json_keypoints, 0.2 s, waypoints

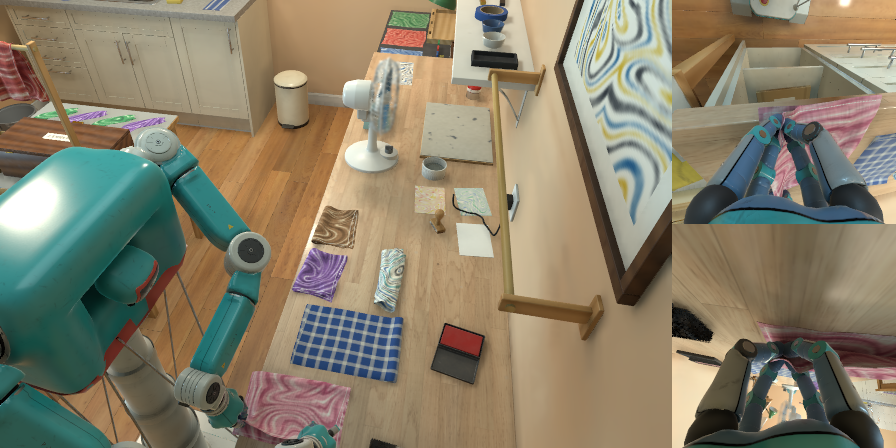R 539 -45 933, 9 60 -80, -81 51 29, 3, tips 0 -8 121, 7 0 120, 0 9 121, -7 0 121. L 333 -65 935, 16 20 -97, -78 63 1, 0, tips 0 4 123, 8 0 128, 0 -8 128, -7 0 127. Base. Camera 692 -466 2011, -21 69 -69, 96 29 -1
{"right": {"points": [528.2, -116.3, 1028.8, 548.0, -50.6, 929.7, 529.0, -38.6, 936.6], "thumb": [0.0, -8.1, 120.7], "index": [6.6, 0.0, 120.2], "middle": [0.0, 8.7, 121.0], "ring": [-6.9, 0.0, 120.6]}, "left": {"points": [314.1, -89.2, 1051.1, 325.0, -58.9, 935.1, 340.5, -71.5, 935.0], "thumb": [0.0, 4.0, 123.4], "index": [8.4, 0.0, 127.8], "middle": [0.0, -7.9, 128.3], "ring": [-6.9, 0.0, 126.8]}, "base": [0.0, 0.0, 0.000]}

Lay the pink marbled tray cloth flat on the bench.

{"right": {"points": [529.6, -117.0, 1029.1, 551.5, -52.6, 929.3, 528.4, -38.1, 937.6], "thumb": [0.0, -13.2, 122.3], "index": [12.2, 0.0, 122.2], "middle": [0.0, 12.3, 122.0], "ring": [-11.9, 0.0, 121.6]}, "left": {"points": [313.8, -88.7, 1050.9, 323.0, -58.2, 934.5, 342.6, -74.2, 934.6], "thumb": [0.0, 10.7, 123.2], "index": [10.1, 0.0, 122.7], "middle": [0.0, -12.5, 124.2], "ring": [-10.5, 0.0, 122.7]}, "base": [0.0, 0.0, 0.001]}
